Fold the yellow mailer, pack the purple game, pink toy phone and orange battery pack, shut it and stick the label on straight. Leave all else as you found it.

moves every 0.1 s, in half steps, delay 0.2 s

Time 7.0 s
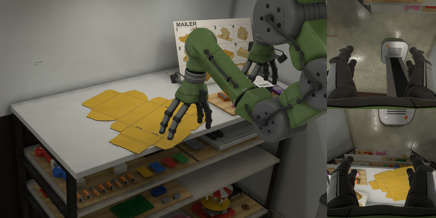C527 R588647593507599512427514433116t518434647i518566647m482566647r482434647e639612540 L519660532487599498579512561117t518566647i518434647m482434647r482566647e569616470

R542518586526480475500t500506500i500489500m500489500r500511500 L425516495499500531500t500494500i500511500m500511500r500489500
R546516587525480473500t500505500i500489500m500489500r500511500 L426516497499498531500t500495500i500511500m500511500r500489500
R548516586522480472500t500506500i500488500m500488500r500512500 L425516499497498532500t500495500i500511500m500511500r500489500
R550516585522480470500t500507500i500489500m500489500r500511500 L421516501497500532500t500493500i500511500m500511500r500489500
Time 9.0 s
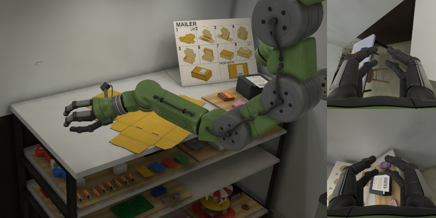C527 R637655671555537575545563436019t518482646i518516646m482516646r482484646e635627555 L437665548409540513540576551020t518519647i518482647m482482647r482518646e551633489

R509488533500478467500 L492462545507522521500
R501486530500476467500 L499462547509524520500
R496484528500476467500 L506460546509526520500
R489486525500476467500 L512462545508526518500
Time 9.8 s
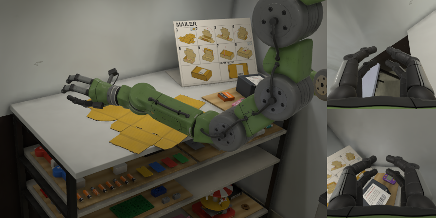C527 R636649686538513591587527459020t518482646i518518646m482518646r482482646e636628557 L437649570412510547535581547020t518518647i518482647m482482647r482518647e550635490

R462482513504474470500 L532470540507528515500
R457480511504474470500 L536472541506528513500
R453480508504474470500 L540472539504528514500
R450482506504474470500 L544474537504528514500
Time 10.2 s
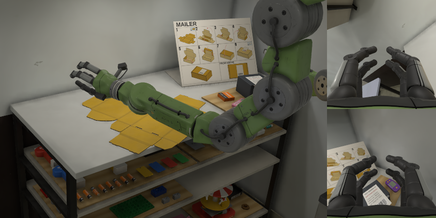C527 R628646690522504597597506477020t518482646i518518646m482518646r482482646e637629557 L443642581423499564535583544020t518518647i518482647m482482647r482518647e550635490

R449486504504474470500 L545478535503528512500e496492502
R449486499504474472500 L546480534503530512500e495488503
R448490497504472472500 L550484532502530510500e495492503
R448494493505472469500 L551488529502530508500e496494502
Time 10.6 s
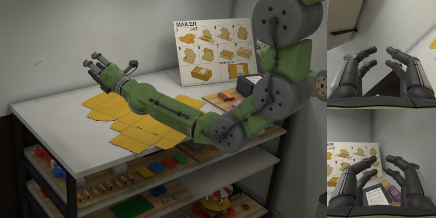C527 R614641692501498600598481498020t518482646i518518646m482518646r482482646e637629557 L455636591440490580536585538020t518518647i518482647m482482647r482518647e550634490

R447492491505474469500 L554490526500530509500e496494502
R448496489506474471500 L557492522500530509500e498494501
R450498488506474471500 L559494519500530509500
R451502485506474471500 L560496516498530510500
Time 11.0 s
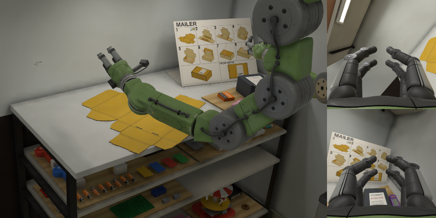C527 R603640691484497599591461514020t518482646i518518646m482518646r482482646e637632556 L465634597457487589538587531020t518518647i518482647m482482647r482518647e550633490

R450502481506474471500 L562496515498530510500
R451506479506474471500 L565500512497530508500
R450506477508474470500 L569500506497530508500
R453506475508474470500 L571500500495530509500
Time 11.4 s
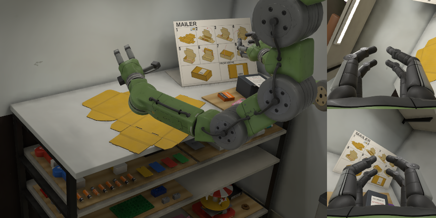C527 R592642688465498594576441527020t518482646i518518646m482518646r482482646e637639555 L479634601479486597537590522020t518518647i518482647m482482647r482518647e550633489

R456510472506472471500 L572500498495530509500
R458514471507472472500 L574500493495530509500
R459516468509472472500 L576504487493530510500
R459516468509472472500 L575504485493530510500
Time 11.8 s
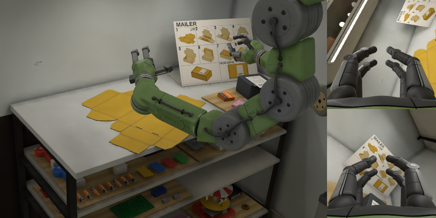C527 R580645681445504583551422537020t518482646i518518646m482518646r482482646e637641555 L497634601503489599535593509020t518518647i518482647m482482647r482518647e553633488

R458516466509472472500 L575506481493530510500
R455516465510472473500 L575508476492530510500
R455514465510472473500 L573510473492528510500
R457512465511472475500 L572510469492528510500
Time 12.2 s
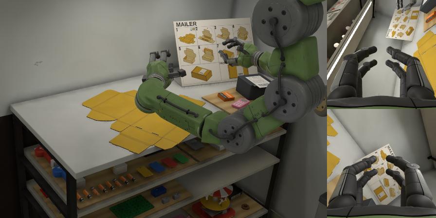C527 R571649675432511573528412539020t518482646i518518646m482518646r482482646e637641556 L512636598523495597529596498020t518518647i518482647m482482647r482518647e556633485

R456510463512470474500 L571512467490528511500
R456510463512470474500 L569514464489526514500
R457510465511470477500 L566514461489526514500
R460510466511470477500 L562516458488526512500
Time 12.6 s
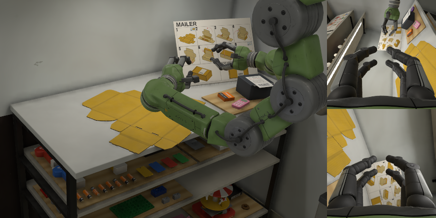C527 R559652666420520557500406533020t518482646i518518646m482518646r482482646e636640558 L530639591543507590518597484020t518518647i518482647m482482647r482518647e560633481

R462510465513470476500 L559520455488526512500
R463508467513470476500 L554520451486524513500
R463508468514470478500 L549522449484524514500
R468510469514468478500 L546524448485524516500
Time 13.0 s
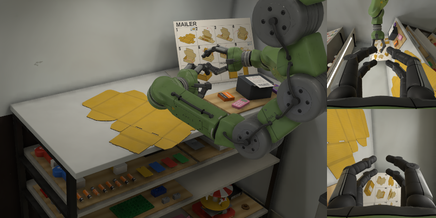C527 R550655658414530540477405521020t518482646i518518646m482518646r482482646e633639561 L544644581557520580504596473020t518518647i518482647m482482647r482518647e564632478

R471512470514468478500 L542526448485522516500
R476512471513470476500 L537528446483520516500
R479514474513470476500 L531528444483520516500
R483514477514470478500 L527530444482520517500
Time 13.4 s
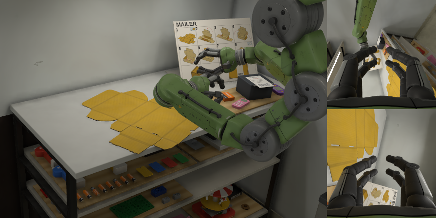C527 R544658652412541524458409503020t518482646i518518646m482518646r482482646e630637566 L553650569565536567488592462020t518518647i518482647m482482647r482518647e568630474

R501498497500500500500 L501498497500500500500
hold
hold
hold
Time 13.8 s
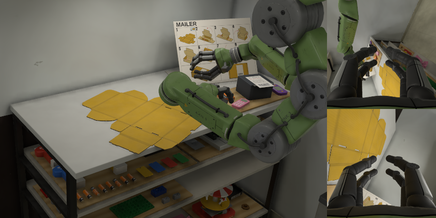C527 R542660650413545520453412497020t518482646i518518646m482518646r482482646e629636567 L555652566566541563483590459020t518518647i518482647m482482647r482518647e569630473

hold
hold
Le498508501
Re499504503 Le498522501
Re499498503 Le497530503
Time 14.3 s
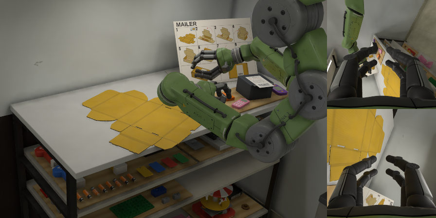C527 R542659650413545520454411498020t518482646i518518646m482518646r482482646e629637567 L555652566566540563484590460020t518518647i518482647m482482647r482518647e569631473

Re499494503 Le497526503
hold
hold
hold
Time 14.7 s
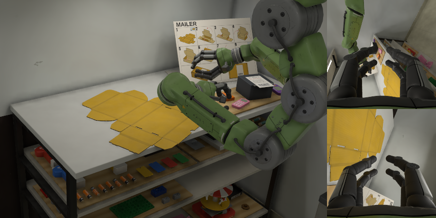C527 R542659650413545520454411498020t518482646i518518646m482518646r482482646e629636567 L554652566566540563484590460020t518518647i518482647m482482647r482518647e568636473

hold
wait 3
R507510497505490491500e497480512 L497522475492502510500e508486494
R513524494508478483500 L494544450482504519500
R515528493509474481500 L494554439478504523500
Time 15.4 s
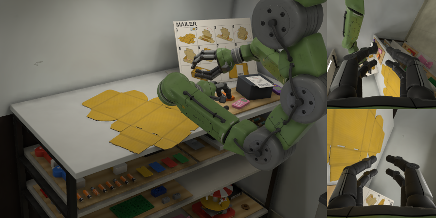C527 R543660650414547518452413495020t518482646i518518646m482518646r482482646e629635568 L554654564565544562481588457020t518518647i518482647m482482647r482518647e569635473

R516530492510474478500 L494556439477506526500
R515526493510474478500 L493556437477506526500
R515528493508472479500 L493558437477506526500
R515528493509472481500 L493556437475506527500
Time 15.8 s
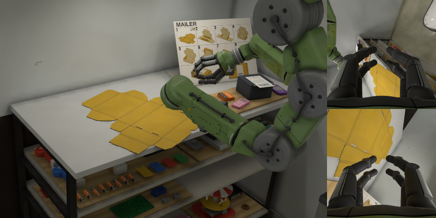C527 R546667648419559505442422479020t518482646i518518646m482518646r482482646e627631574 L552667550558564550464575445020t518518647i518482647m482482647r482518647e575633468

R515528493510474480500 L493556437475506527500
R501498497500500500500 L501500497500500500500
hold
hold
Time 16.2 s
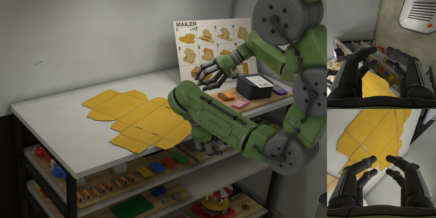C527 R548671647424565499439427470020t518482646i518518646m482518646r482482646e626629577 L551674543551574543455566439020t518518647i518482647m482482647r482518647e578632465

hold
L500498500
hold
hold
Re498498501 Le498512501
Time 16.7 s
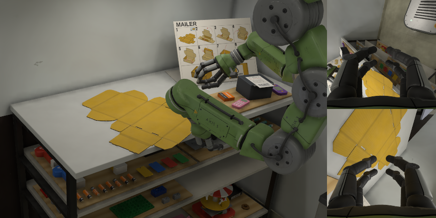C527 R548671647423564499439427470020t518482646i518518646m482518646r482482646e626629577 L551674543552574543456566439020t518518647i518482647m482482647r482518647e577632466

hold
hold
hold
hold
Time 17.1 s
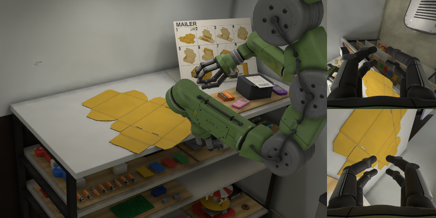C527 R548671647423564499439427470020t518482646i518518646m482518646r482482646e626629577 L551674543552574543456566439020t518518647i518482647m482482647r482518647e577634466

B502500500
B508501500
B518502500
B528502500
B536503500
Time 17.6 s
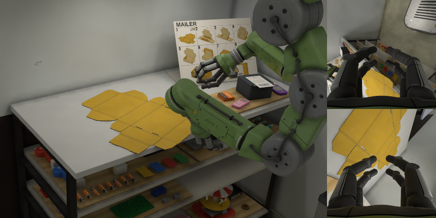C527 R547670649423564499439427470020t518482646i518518646m482518646r482482646e623629580 L550673545552574543456566440020t518518647i518482647m482482647r482518647e574634469

B543503500
B549504500
B552504500
B552504500
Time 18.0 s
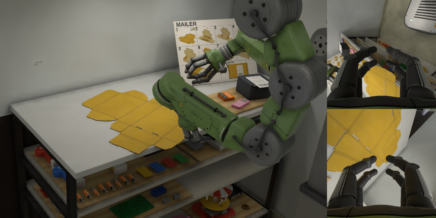C527 R533671664423564499439427470020t518482646i518518646m482518646r482482646e611629593 L537674560552574543456566439020t518518647i518482647m482482647r482518647e562634483

B551504500
B548504500
B544504500
B537503500
